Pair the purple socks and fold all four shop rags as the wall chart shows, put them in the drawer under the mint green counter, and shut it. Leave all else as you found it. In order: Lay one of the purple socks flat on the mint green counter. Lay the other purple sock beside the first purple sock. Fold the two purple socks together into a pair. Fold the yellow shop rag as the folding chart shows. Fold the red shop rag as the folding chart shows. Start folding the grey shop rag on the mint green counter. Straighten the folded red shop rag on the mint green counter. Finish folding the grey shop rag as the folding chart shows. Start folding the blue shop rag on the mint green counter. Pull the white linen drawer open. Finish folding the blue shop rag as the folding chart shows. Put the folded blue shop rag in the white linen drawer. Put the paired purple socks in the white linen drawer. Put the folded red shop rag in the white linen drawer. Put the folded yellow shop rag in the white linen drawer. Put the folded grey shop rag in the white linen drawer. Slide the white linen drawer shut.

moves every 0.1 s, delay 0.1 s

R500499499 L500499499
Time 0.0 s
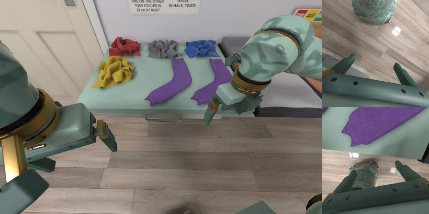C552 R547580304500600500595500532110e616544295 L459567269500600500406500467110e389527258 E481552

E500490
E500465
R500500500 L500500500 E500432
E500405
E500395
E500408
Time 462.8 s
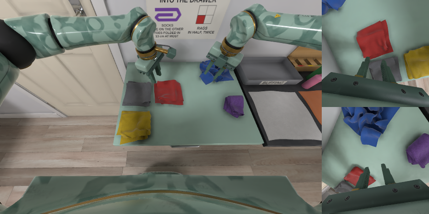C560 R552600349486599506582515445034e607532293 L492602343517598507448515416033e419538306 E500560

L501499499501503500500
R501500500500501500500
hold
R500499500
hold
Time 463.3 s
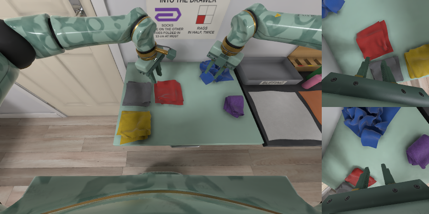C560 R553600350486599506582515444034e607532293 L493602343517598507445516418033e419538306 E500560

hold
B501492496
B502479490
B502465484
B502454479
B503448476
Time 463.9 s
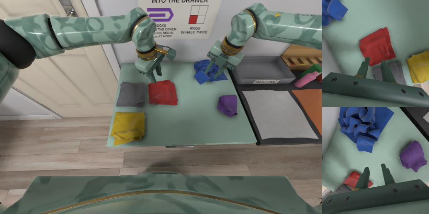C560 R553600350487599506582515444034e607532293 L493602343518598507445516418033e420538306 E500560

B503447476
B503450478
B503459482
B502472487
L497499499
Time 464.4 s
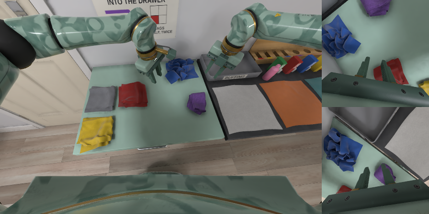C560 R553600350486599506582515444034e606532293 L492602343517598507445515418033e418538306 E500560

hold
hold
hold
hold
hold
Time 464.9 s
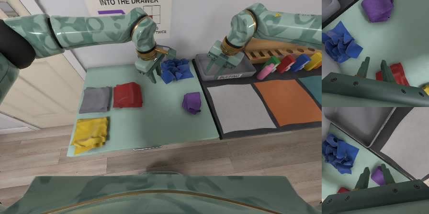C560 R553600350486599506582515444034e607532293 L492602343517598507445516418033e419538306 E500560

hold
hold
hold
R496502505500499498500 L500502501500498500500
R491505512500499497500 L500504502500496499500
